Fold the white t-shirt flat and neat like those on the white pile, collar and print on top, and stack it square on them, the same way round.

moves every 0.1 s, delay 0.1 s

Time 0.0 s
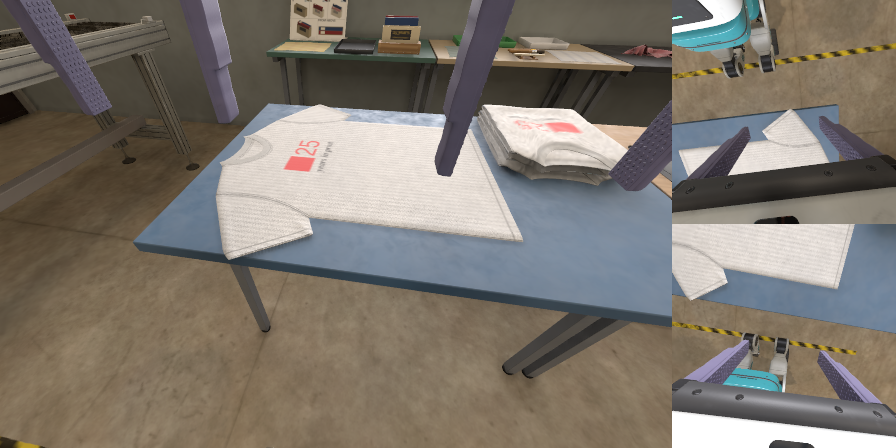C544 R542531295500600500599500485128e598478247 L459526315500600500401500515128e404479268 E508544

hold
R500498500 L500498500
R500493500e500493500 L500493500e500493500
R500486500e500485500 L500485500e500485500
R500479500e500480500 L500479500e500480500
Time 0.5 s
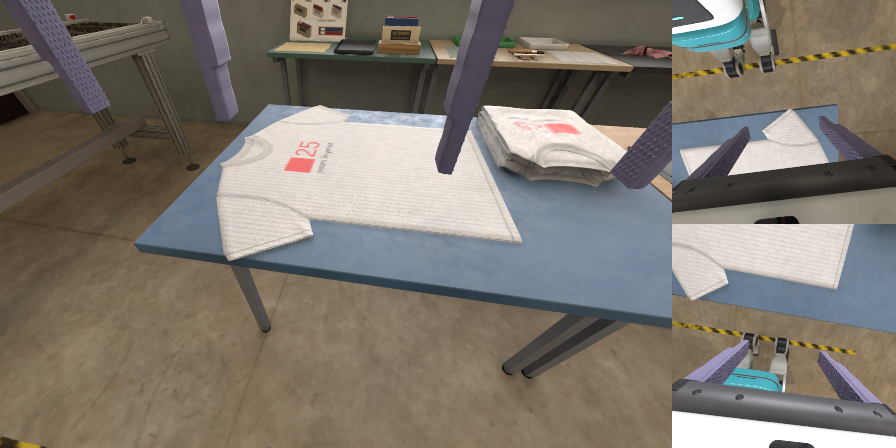C544 R542530295500600500599500485128e598479247 L459525315500600500401500515128e404480268 E508544

R500475500e499479500 L500475500e501479500
R500475500e499479500 L500475500e502479500
R500478500e500480500 L500479500e501480500
R500482500e500480500 L500482500e500480500
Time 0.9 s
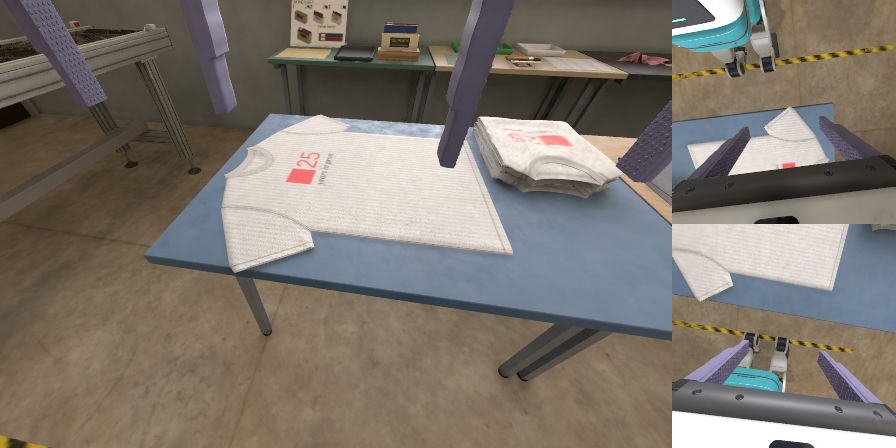C544 R542528295500600500599500485128e597479247 L459524315500600500401500515128e405480268 E508544

R500481500e500480500 L500481500e500480500
R500481500e501480500 L500481500e499480500
R500480500e500480500 L500480500e499480500
R500480500e500480500 L500480500e500480500
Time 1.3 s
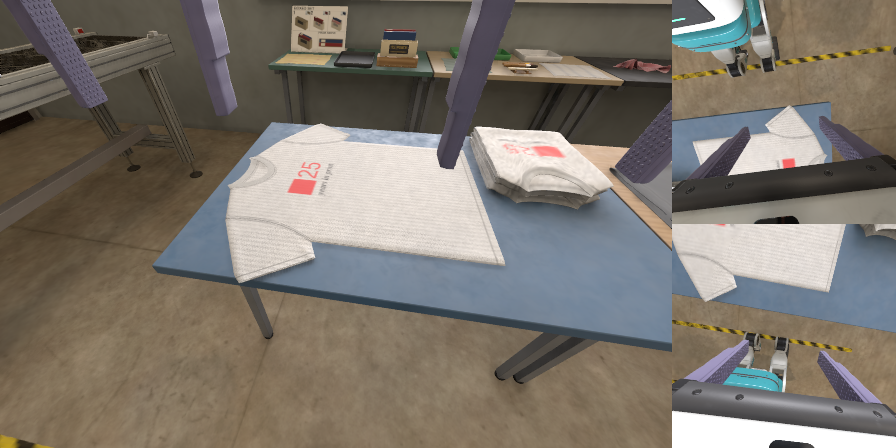C544 R542529295500600500599500485128e597479247 L459524315500600500401500515128e404480268 E508544

R500481500e500480500 L500480500e500480500
R500480500e500480500 L500480500e500480500
R500482500e501480500 L500482500e499480500
R500487500e502481500 L500487500e498482500
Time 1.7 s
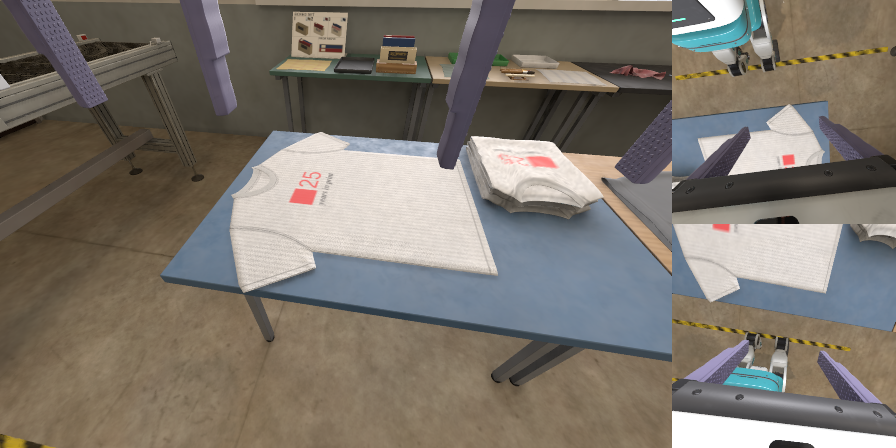C544 R542529295500600500599500485128e597479247 L459524315500600500401500515128e404480268 E508544

R500494500
hold
hold
hold
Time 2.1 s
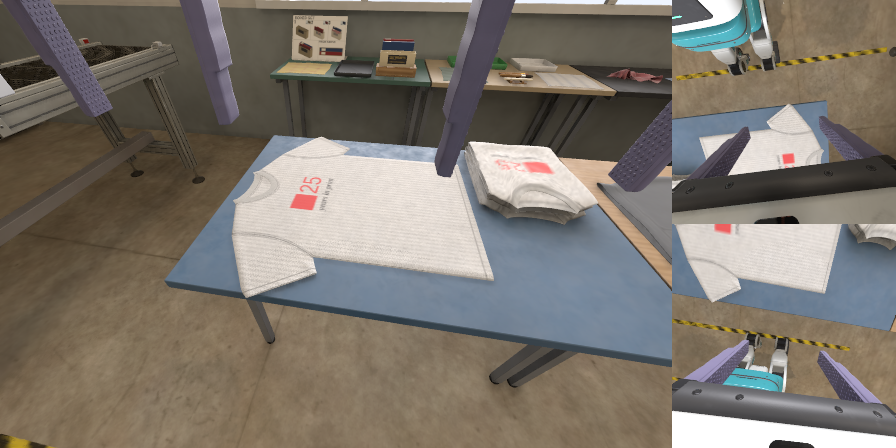C544 R542531295500600500599500485128e598478247 L459526315500600500401500515128e404479269 E508544

hold
L500499500
B507500500
B519500500
B533500500
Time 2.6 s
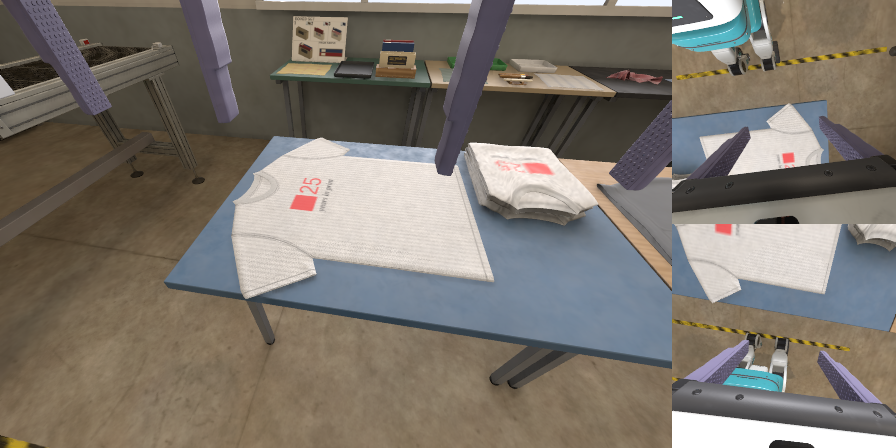C544 R542530295500600500599500485128e598478247 L459525315500600500401500515128e404479268 E508544

B546500500
B555500499
B559500499
B559500500
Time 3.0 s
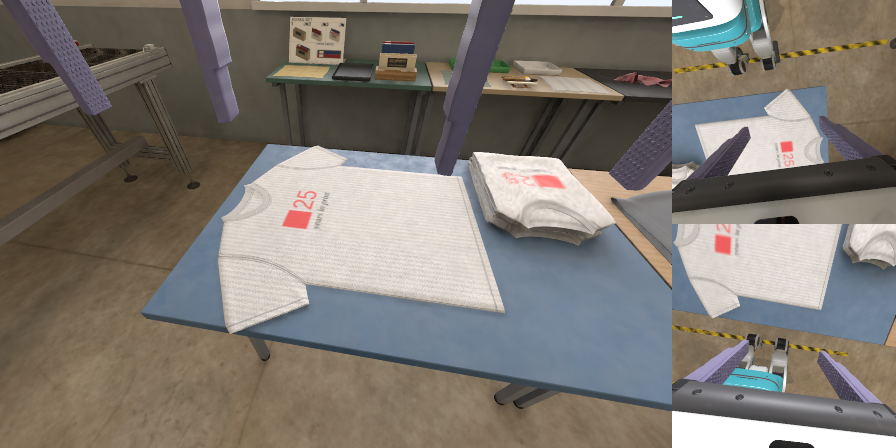C544 R542530295500600500599500485128e597478244 L459526315500600500401500515128e403479265 E508544

B555500500
B548500500
B538500500
B525500500
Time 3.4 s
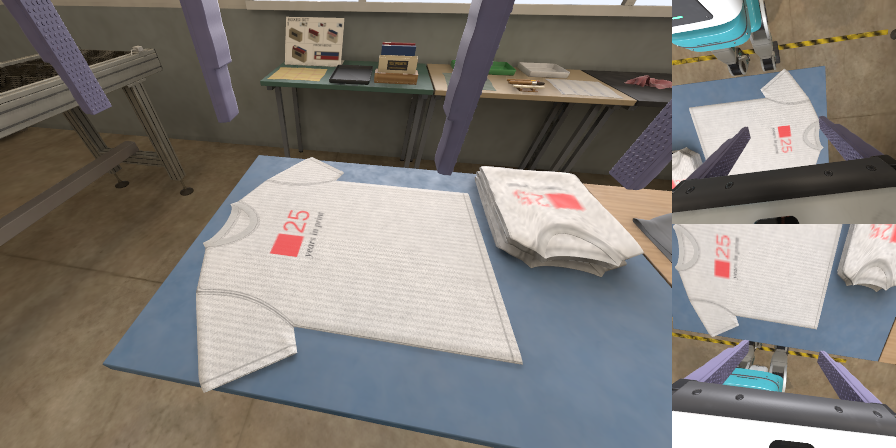C545 R542530295500600500599500485128e597478245 L459526315500600500401500515128e404479266 E508544

B510500499
hold
hold
hold
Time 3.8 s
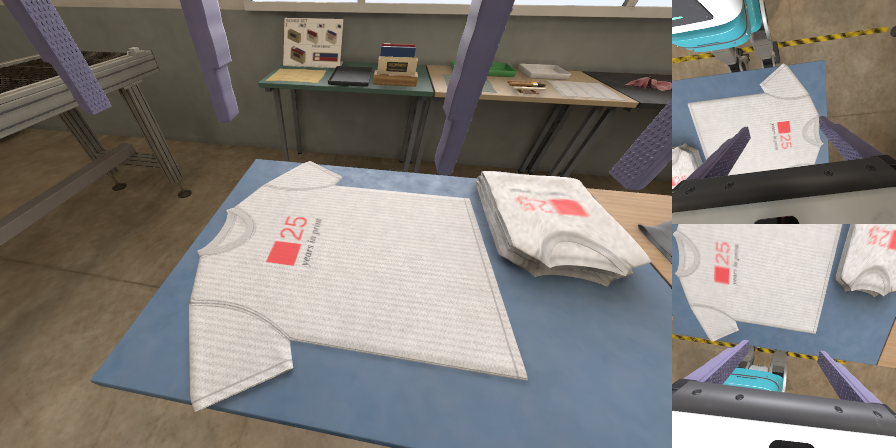C544 R542530295500600500599500485128e598478248 L459526315500600500401500515128e404479269 E508544

hold
hold
hold
E499501
E489512
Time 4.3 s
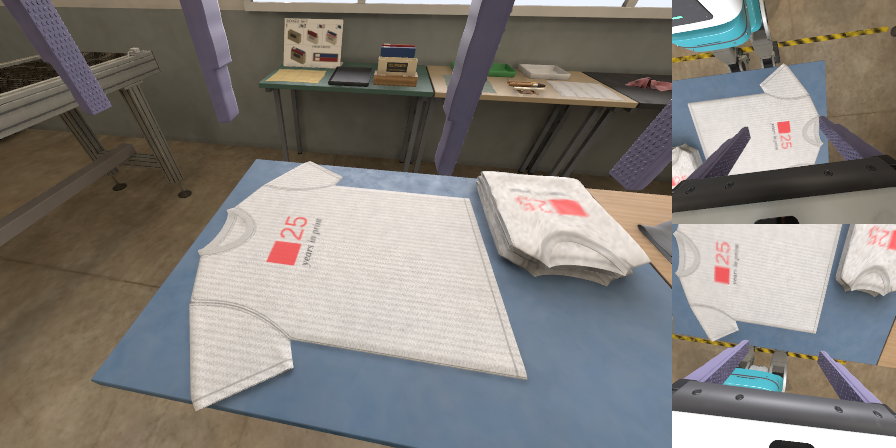C544 R542530295500600500599500485128e598478247 L459526315500600500401500515128e404479269 E508544

E473528
E464537
E470531
hold
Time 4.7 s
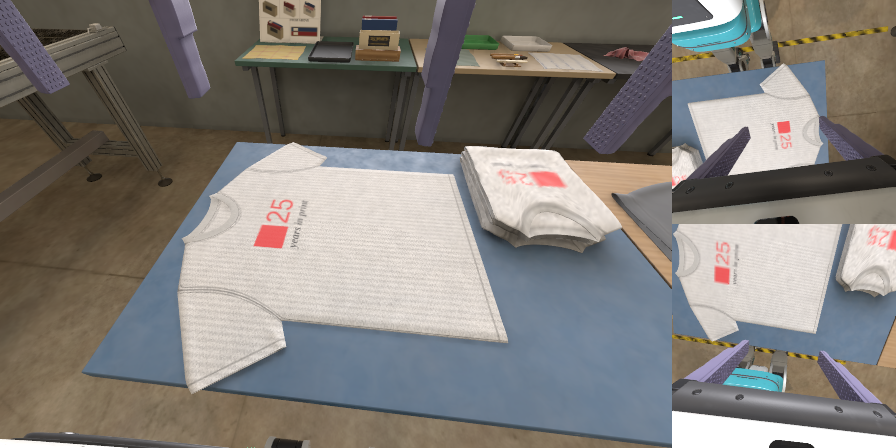C549 R536529299500600500600500493128e596476256 L452524312500600500400500507128e401477261 E503549

hold
hold
hold
hold
